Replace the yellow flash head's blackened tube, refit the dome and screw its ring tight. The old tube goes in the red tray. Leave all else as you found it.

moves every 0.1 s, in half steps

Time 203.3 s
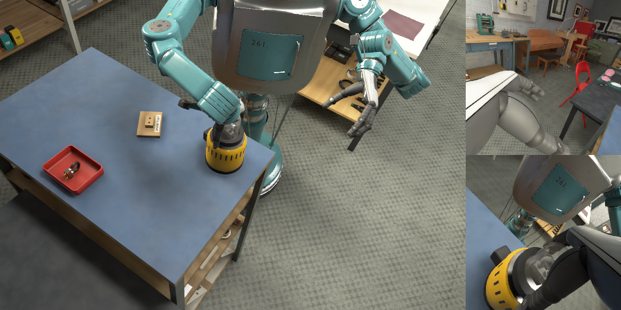C553 R512680402499600498548502588096t515488623i521606624m504607626e467640438 L583660401433564463452500588090t515506624i521401626m504401626e657675462

R502500499t500510502i500492501m500491500
Rt500509501i500489501m500488500
R503502500t500505500i500490500m500489500
R500502500500504500500t500503500i500506499m500496500
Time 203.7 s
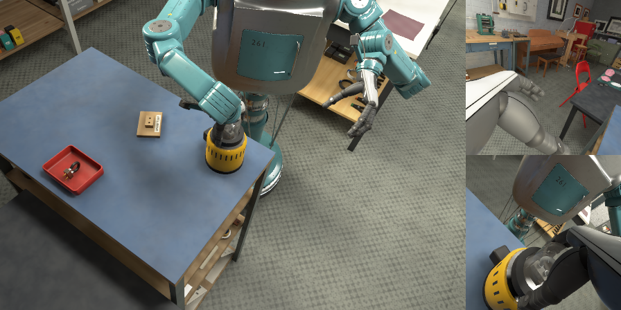C553 R512681402499600498548502588083t515497624i521595626m504595625e468641438 L583660401433564463452500588090t515506624i521401626m504401626e657675462

R499500498499508498500t500501500i500506499m500501500
R500500500499516498500t500512501i500495501m500497500
R501500502500540500500t501524501i499482503m500491500e462498512
R501500502500568500500t502532499i499478502m500488499
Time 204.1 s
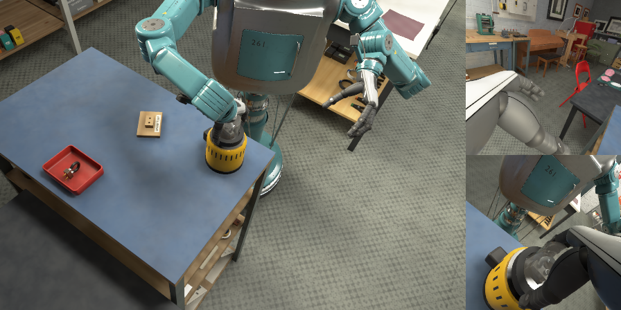C553 R512681402498600498566503575080t515501625i521595626m504595625e463641439 L583660401433564463452500588090t515506624i521401626m504401626e657675462

R501500502500588500500
R501500502502598499500t501531498i499481500m500488499e414504542
R502500499502602499500
R502500499499602498500
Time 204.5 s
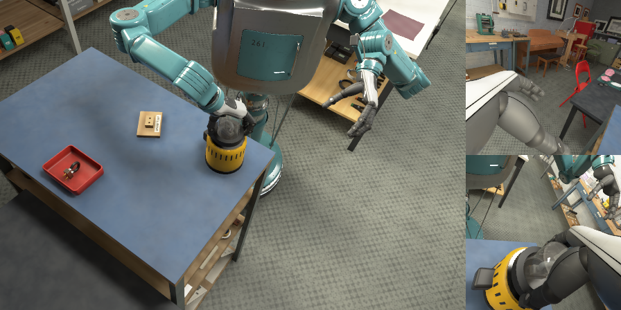C553 R512681403497600500599503513079t515501625i521595626m504595625e446641447 L583660401433564463452500588090t515506624i521401626m504401626e657675462

R502500499499602498500e438482547
R502498499499602498500
R503498498500600497500
R503498498500596497500t501529499i499483501
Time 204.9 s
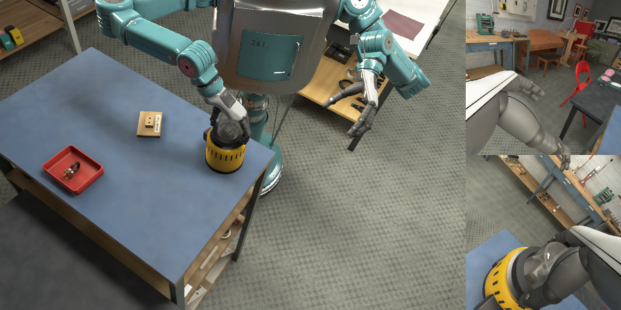C553 R513681403497600501582503443079t515501625i521595626m504595625e435637456 L583660402433564463452500588090t515506624i521401626m504401626e657675462

R503500498502596499500
R503500498500598500500
R500500497499600498500e529472479
R500500497499602498500
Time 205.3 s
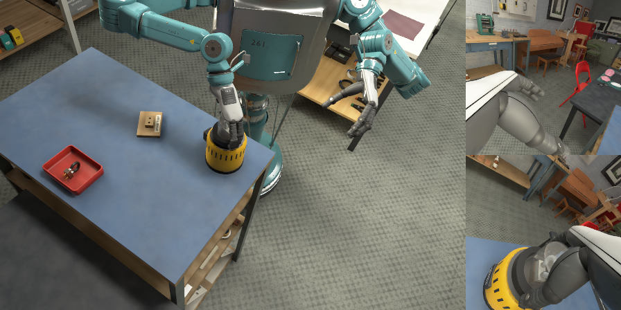C553 R513681402500600502525502403079t515501625i521594626m504595625e438631454 L583660401433564463452500588090t515506624i521401626m504401626e657675462

R500500497500602500500
R499500496500602500500
R499500496500598500500e575486457
R500500497501590502500
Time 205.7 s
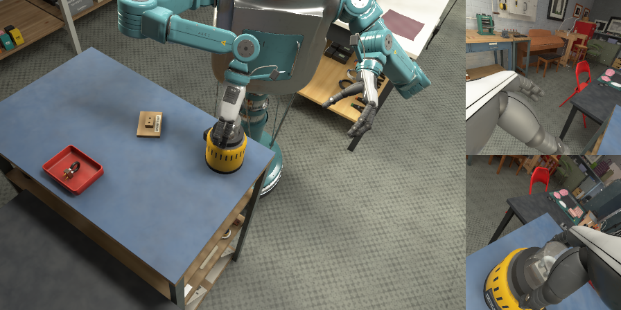C553 R513681402502600502454502411079t515500625i521594626m504594625e452628446 L583660402433564463452500587090t515506624i521401626m504401626e657675462

R500498497501562502500
hold
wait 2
Rt502528499i500485501m501490500
Rt501512501i500494501m500496500
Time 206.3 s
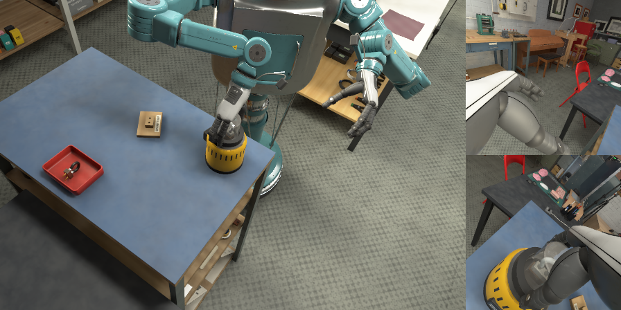C553 R513681402502600501439502421080t514500625i521595626m504595625e458628442 L583660402433564463452500588090t515506624i521401626m504401626e657675462

Rt500499500i500501500m500501500
R499498498500498500500t500499500
R500498500500494500500t500499500i500502500m500502500
R500498500501484502500t500499500i500502500m500502500
R500500500501458502500t500497500i500504500m500504500
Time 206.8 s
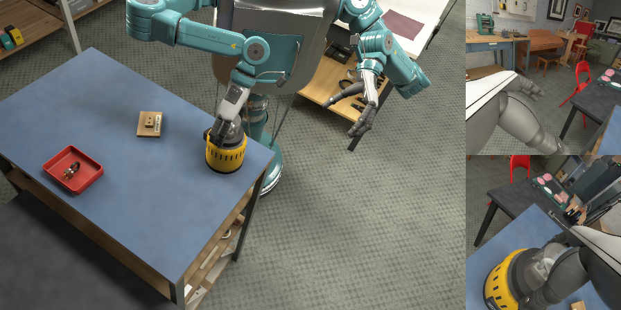C553 R513680402501600502446502416086t514497624i521597626m503597625e457628443 L583660401433564463452500588090t515506624i521401626m504401626e657675462

R498502501500432500500t501492499i500508499m500510500e447498528
R498502504502412499500t501492499
R500498503502402499500i500505499m501506500
R500500503500398500500
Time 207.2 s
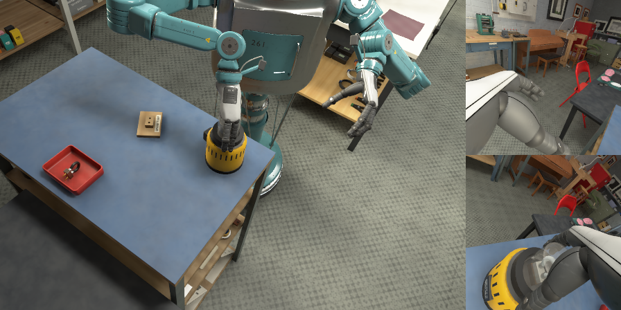C553 R513680402499600503509503400096t515489623i521605624m504606625e444629450 L583660401433564463452500588090t515506624i521401626m504401626e657675462

R500500503499398498500e444518542
R500500503500400497500
R498500501500404497500
R499500498499408498500
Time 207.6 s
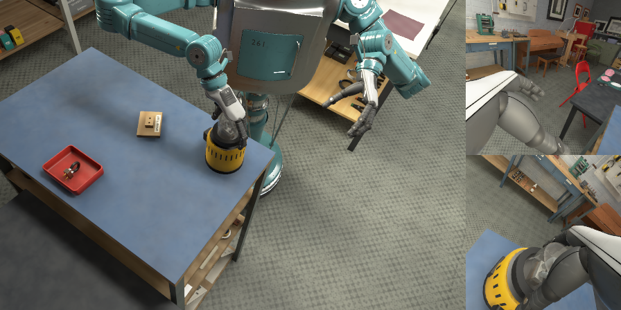C553 R513681403498600502572503431096t515488623i521604625m504606625e435633457 L583660402433564463452500588090t515506624i521401626m504401626e657675462

R499502498500408500500
R500502500500404500500
R498500501500400500500
R497500500500398500500
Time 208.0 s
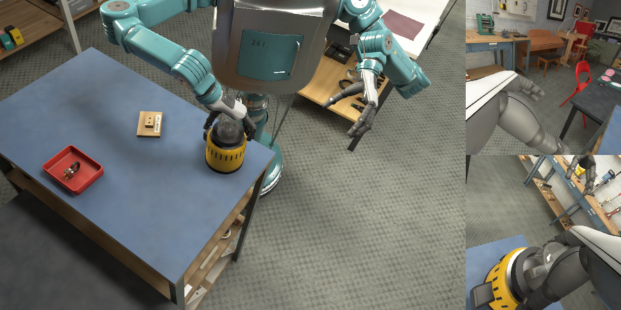C553 R512681403498600500600502495096t515488623i521604625m504606625e439639452 L583660401433564463452500587090t515506624i521401626m504401626e657675462

R499500498500396500500e567510452
R500502500500396500500
R500500500498396501500
R500502500500402503500
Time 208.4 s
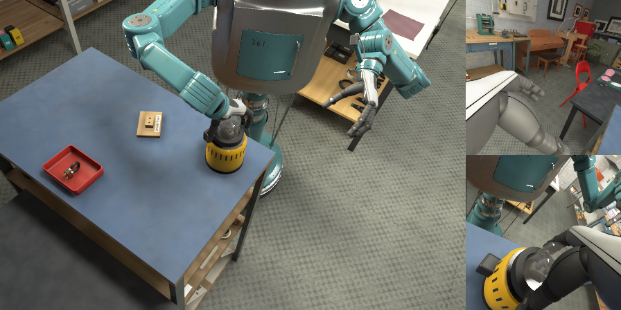C553 R512681402500600498576501565096t515488623i521604625m504606625e455641442 L583660401433564463452500587090t515506624i521401626m504401626e657675462

R499500498500412503500e584486467
R499500498500438503500
R500500500500470503500
R498500501
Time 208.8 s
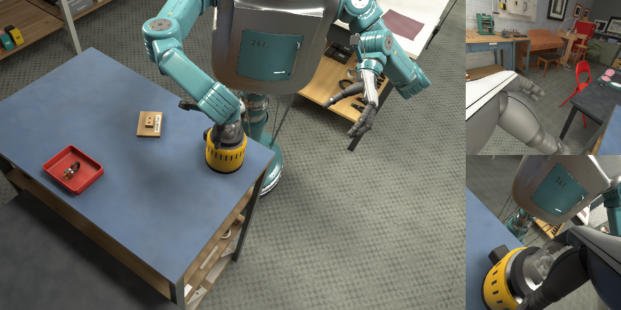C553 R513681402500600498547501588096t515488623i521604625m504606625e467640438 L583660401433564463452500588090t515506624i521401626m504401626e657675462

hold
hold
hold
R499502498t500507501i500497501m500497500
R499502498498502501500t500513501i500491500m500491500
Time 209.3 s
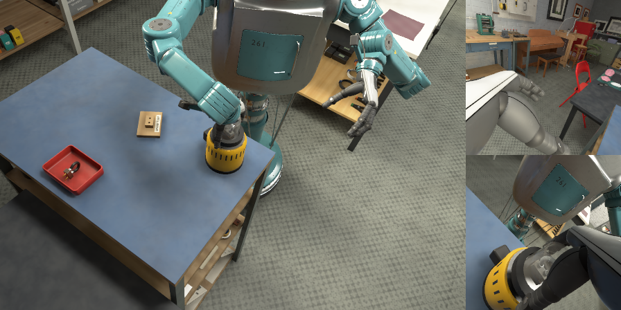C553 R512681402499600498547502588096t515492624i521602625m504605625e468640438 L583660401433564463452500588090t515506624i521401626m504401626e657675462

Rt500508501i500489500m500488500
R500500500500504500500t500505500i500492499m500488500
R500500500500508500500t501500500i500504500m500495500
R499500498500516500500t500506501i500496501m500499500
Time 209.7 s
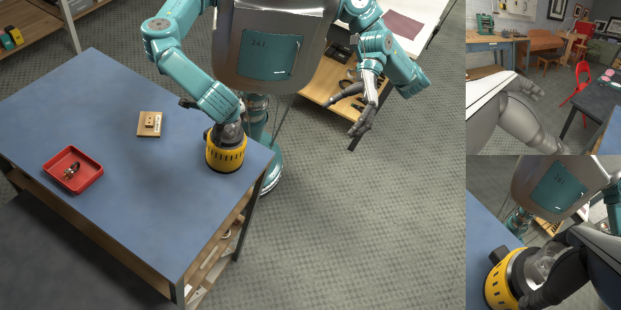C553 R512681402499600498551503586084t515498624i521598625m504596625e467640438 L583660402433564463452500588090t515506624i521401626m504401626e657675462

R499500498500540500500t501518501i500487501m500496500
R500500500500568500500t501529500i500479501m500491500
R500500500500588500500t502532498i499478500m500488500e416502538
R500500500500600500500
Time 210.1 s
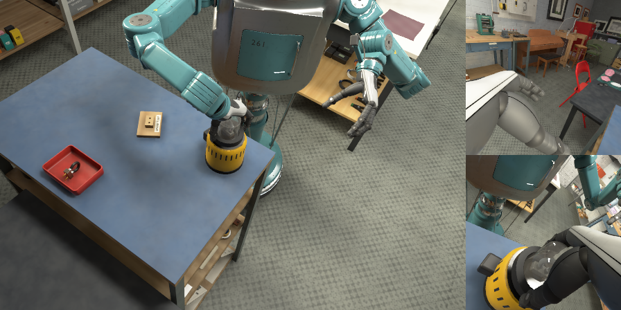C553 R512681402497600498587504549079t515502625i522595625m504595625e455641442 L583660401433564463452500588090t515506624i521401626m504401626e657675462

R501500502499604498500t502530498
R500500500499604498500t501528499m500490500e422488553
R502500499500602497500t501527499i499480501
R502500499499602498500t501526499i499481501m500491500
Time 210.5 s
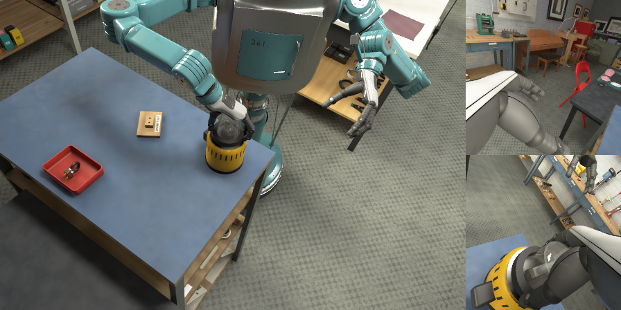C553 R512681402497600500597503476079t515501625i522595625m504595625e439639452 L583660402433564463452500588090t515506624i521401626m504401626e657675462

R502500499499600498500
R502500499499596498500
R502500499500594497500e497470507
R502500499502594499500
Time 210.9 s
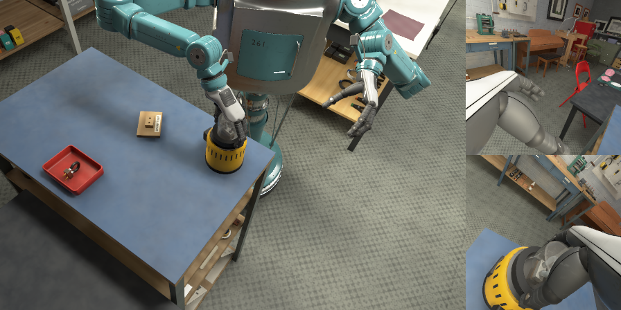C553 R513681403498600502558503419079t515501625i522595626m504595625e435633457 L583660401433564463452500588090t515506624i521401626m504401626e657675462

R502500496500596500500
R502500496500600500500e544478466
R500500497499584498500
R500500497497558500500
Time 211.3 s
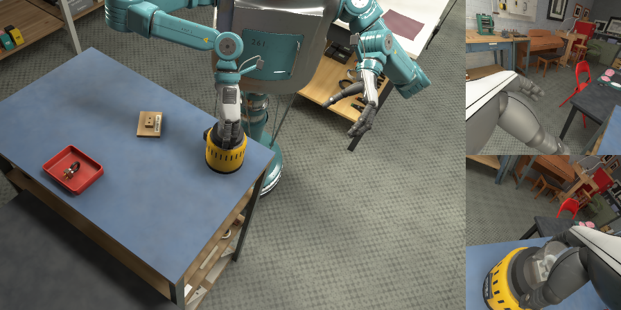C553 R513681402500600502498502400079t515501625i522594626m504594625e443628451 L583660402433564463452500588090t515506624i521401626m504401626e657674462

R500500497500542500500t502526499i498483500
R500498497500536500500
R500500497500534500500t502525500m501493500e528488485
R500500497500534500500i499484501
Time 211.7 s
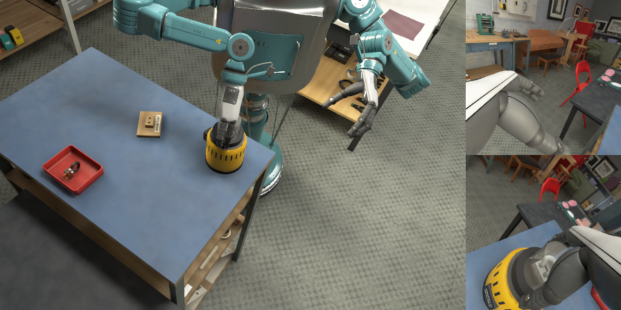C553 R513681402501600502472502404079t515500624i521594625m504594626e449627447 L583660401433564463452500588090t515506624i521401626m504401626e657675462

R499498498501532502500t502524500i499485501
R499498498501530502500i499486501
R500500497500528500500t502526500i499485501
R499500498500528500500
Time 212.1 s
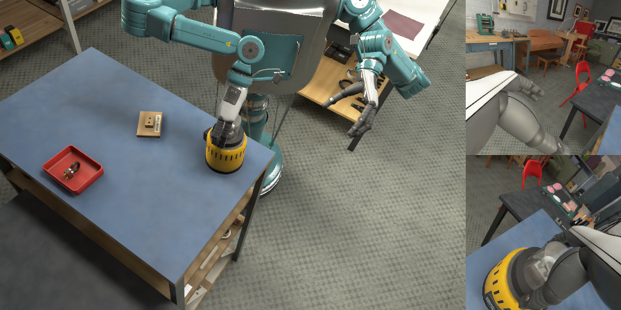C553 R513681402501600502452502412079t515500624i521594626m504594626e454626445 L583660402433564463452500588090t515506624i521401626m504401626e657675462

R499500498500528500500
R500500497500526500500t502527499i499484500
R499500498500520500500
hold
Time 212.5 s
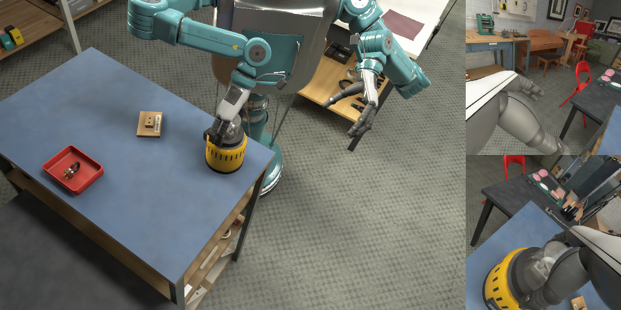C553 R513681402501600501438502421079t514500624i521594626m504594626e458627443 L583660402433564463452500588090t515506624i521401626m504401626e657675462

hold
Rt502524500i499485501
Rt501512501i499493501m500497500
Rt500499500i500501500m500501500
hold
R500500500500496500500t500499500i500502500m500502500
R500500500500492500500t500499500i500502500m500503500
R500500500500484500500t500498500i500503500m500504500
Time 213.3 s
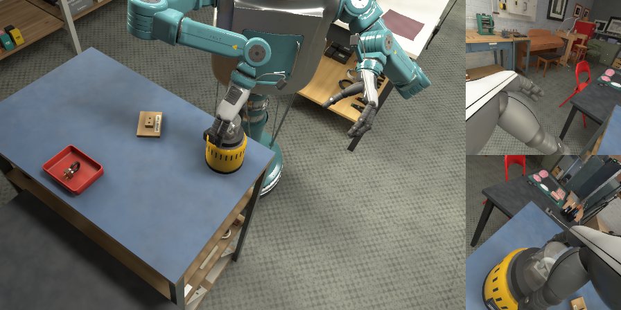C553 R513681402501600501440501420085t514496624i521596626m504596626e458627443 L583660401433564463452500588090t515506624i521401626m504401626e657675462

R501500502500460500500t500493500i500505500m500509500e467498516
R501500502502432499500t501491499i500506500m500509500
R500500503502412499500t501494499i500506499e432504539
R500500503500402500500i500504499
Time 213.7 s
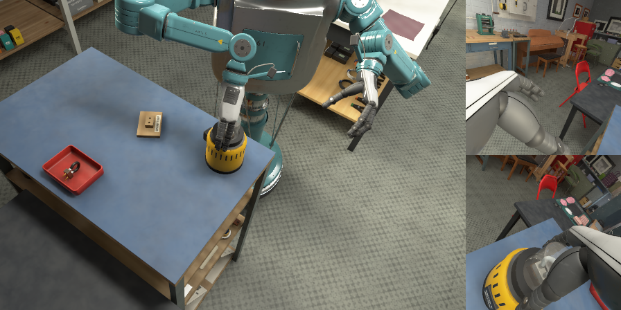C553 R513681402500600502480502402096t515488623i521604625m504606626e448627448 L583660402433564463452500588090t515506624i521401626m504401626e657675462

R501500502500398500500
R500500503500398500500
R498500501502400499500
R498500501500404497500
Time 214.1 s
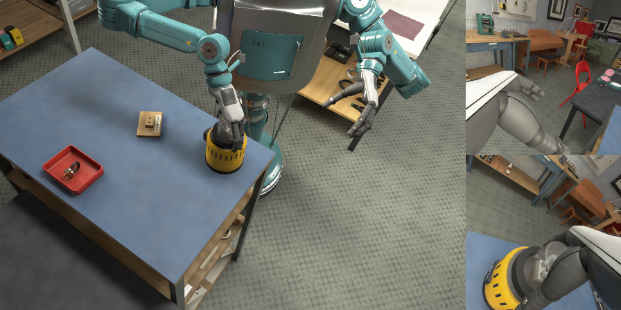C553 R513681403497600502552503415096t515488623i521606624m504606626e436632456 L583660402433564463452500588090t515506624i521401626m504401626e657675462

R499500498500406497500
R499500498500408500500e507522490
R499500498500404500500
R498500501500400500500
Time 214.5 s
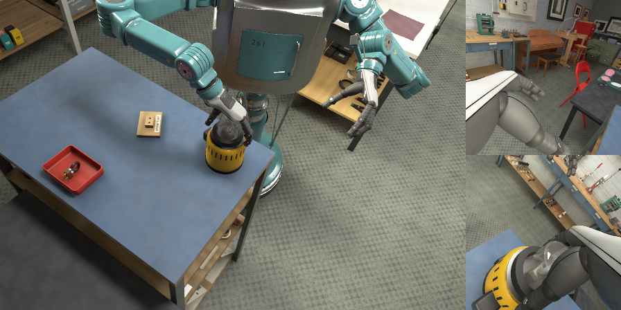C553 R513681402497600501594503467096t515488623i521606624m504606626e437637454 L583660401433564463452500588090t515506624i521401626m504401626e657675462

R498500501500398500500e552520456
R500500500500396500500
R500500500500396500500
R500500500500398500500e587498453
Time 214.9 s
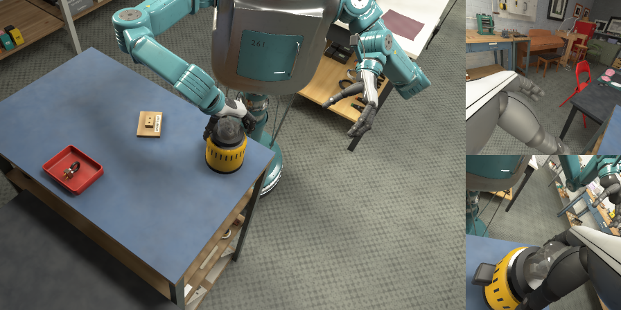C553 R512681402498600499591502541096t515488623i521606624m504606626e450641445 L583660401433564463452500587090t515506624i521401626m504401626e657675462

R499502498501402502500
R499500498500410503500
R500502500500436503500
hold
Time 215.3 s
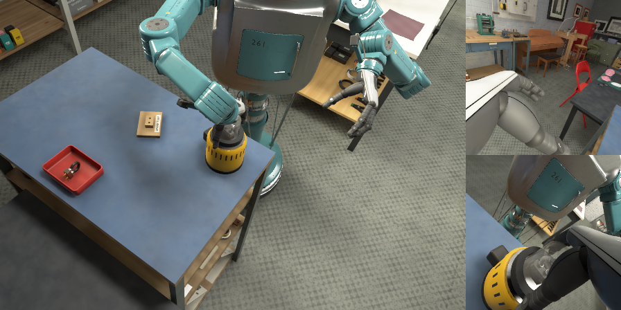C553 R513681402500600498550501587096t515488623i521606624m504606626e467640438 L583660401433564463452500587090t515506624i521401626m504401626e657675462

R497500500498494504500
hold
Rt500501500i500499500m500499499
R500500500t500506501i500494501m500494499
